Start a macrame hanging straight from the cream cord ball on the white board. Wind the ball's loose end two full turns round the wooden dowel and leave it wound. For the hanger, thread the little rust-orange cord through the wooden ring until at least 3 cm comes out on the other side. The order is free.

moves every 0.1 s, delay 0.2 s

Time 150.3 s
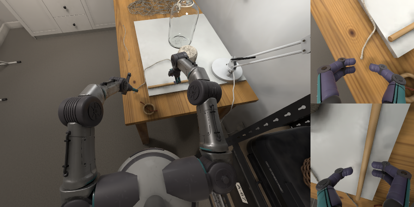C562 R525652367498599516539516409029t500480584i508520585m492520585e539597308 L467652352516588545592503461020t500516584i508485585m492485585e450585287

L502501501
R501500501
L500500499
hold
R499500499t500502500i500498500m500498500 L500500500500500501500t500499500i500502500m500502500
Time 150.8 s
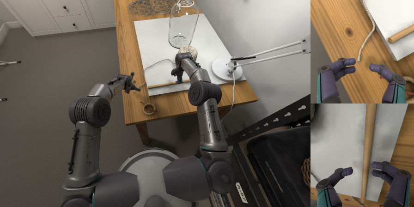C562 R528653368495599515532516406029t500480584i508520585m492520585e539599308 L469653353514590542593503462020t500516584i508485585m492485585e452587288

R498502498499502500500t500503499i500498499 L500504503499502503500i500501500m500501500
R497505498499505500500t500506498i500496499m500497499 L501508506499505504500t500498499i500502499m500502499
R495507497499506500500t500500499i500499500m500499500 L501511508498507506500t500498500i500501500m500501500
R495507497500506499500t500499500 L501513509498508507500t500498499i500502499
R496509498500506499500t500498501 L501513509498508507500t500500501i500501500
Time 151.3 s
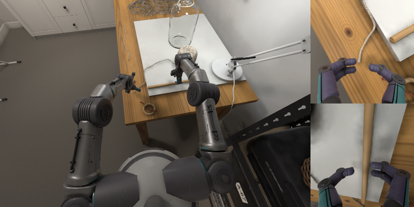C562 R527654368496599514527515405023t500484583i508517584m492518584e536599308 L469656355511591540590507458018t500515584i508486584m492486584e454593290

R497510498499504500500t500499501 L501512509498508506500t500499500i500501500m500501500
R498511498499502500500 L501513506499506504500t500498500i500502500m500502500
R499510499500501500500 L500514504499504503500t500499500i500500501m500500501
R500508500 L500513502
R500506500 L500510500t500501500i500499500m500499500
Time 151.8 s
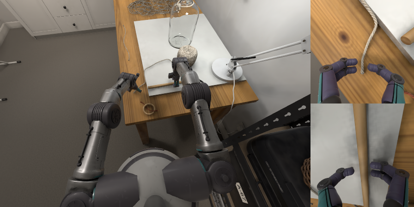C562 R525660367498599514520514403025t500482584i508517585m492518585e532601308 L470663359506593535583515446014t500513584i508488584m492488584e457607292

R500503500 L500505500
hold
hold
Rt500502500i500498500m500498500 Lt500500502i500502500m500501500
Rt500505500i500495500m500495500 Lt500496501i500505500m500505500
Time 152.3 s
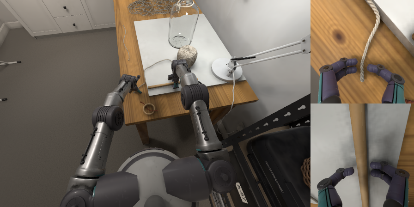C562 R525662367498599514520514403025t500482584i508517585m492518585e532602308 L470666359506594535582515445014t500513582i508487585m492487584e457610292

hold
Rt500504500i500495500m500495500 Li500505500m500505500
Ri500495500m500495500 Lt500498501i500505500m500504501
Rt500502500i500495500m500495500 Lt500498501i500505500m500504501
Rt500498500i500499500m500499500 Lt500497501i500505500m500504501
Rt500501498i500499499m500499499 Lt500497501i500504500m500504501
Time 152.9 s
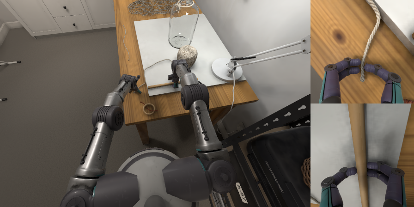C562 R525662367498599514520514403014t500486584i508512585m492512585e532602308 L470666359506593535582515445005t500509583i508493585m492492584e457610292

Rt500504497i500497498m500498498 Lt500497501i500503500m500504501
Rt500505497 Lt500496501i500505500m500504501
Rt500505498i500496498m500496499 Lt500496500i500505500m500504501
Lt500495500m500505501
R500500500 Lt500500499i500502499m500505500
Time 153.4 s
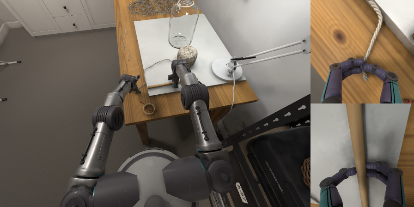C562 R525662367498599514520514403013t500487583i508511585m492511584e532602308 L470666359506593535582516445000t500505585i508498586m492495584e457610292

Rm500496498 Lm500506500
Lt500497497i500504497m500502498
Lt500494496i500505497m500503498
Lt500493496i500505497m500504498
L501503499i500505497
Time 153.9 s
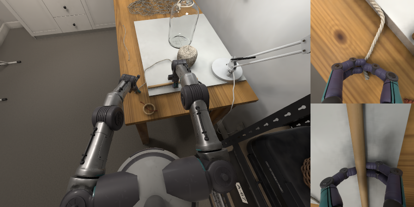C562 R525662367498599514520514403012t500487583i508510585m492510585e532602308 L470666359506593535582516445000t500505584i508500585m492496584e457610292

hold
hold
hold
R500499500t500507497i500494497m500494497 L500502499500500500500
R500498500t500510494i500491495m500492495
R500496500
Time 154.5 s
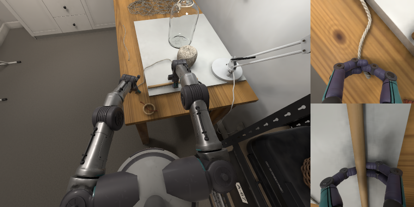C562 R525662367498599514520514403012t500487583i508510585m492510585e532602308 L470666359506593535582516445000t500504584i508503584m492495584e457610292

R500494500t500510494i500491495m500491495
R500492500t500510495
R500490499
R500487499
R500484500
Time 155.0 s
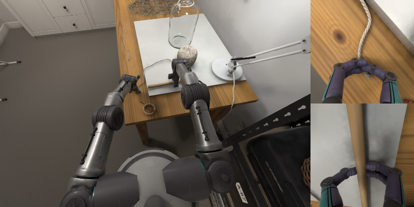C562 R525660367498599514520514403011t500488583i508510584m492510584e532601308 L470666359505593535582516445000t500504584i508503584m492495584e457610292

R499480500
R499479500
R500486500
hold
hold
